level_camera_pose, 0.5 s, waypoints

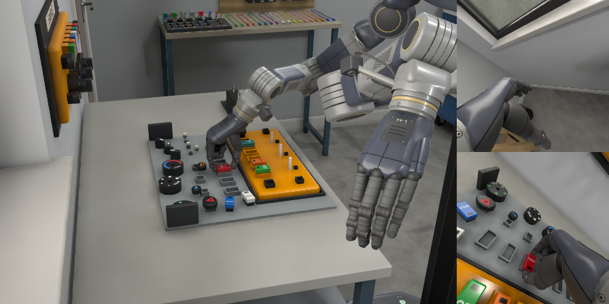R -21 639 1206, 0 100 0, -98 0 -22, 21, tips 15 21 124, 15 69 126, 7 44 74, -10 40 66, -22 39 60. L 191 391 598, 0 100 0, 58 0 82, 96, tips 15 12 123, 21 -106 124, 4 -106 125, -13 -107 122, -28 -104 102. Base. Camera 673, 0 45 90, 100 1 0
R495660551500600500402500478021t500500500i500500500m500500500r500500500l500500500 L548598400500600500558500582096t500500500i500500500m500500500r500500500l500500500 B500500500

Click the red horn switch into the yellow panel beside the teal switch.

R495654552500600500403500474004t501518496i503480494m500500496r500500496l501500497
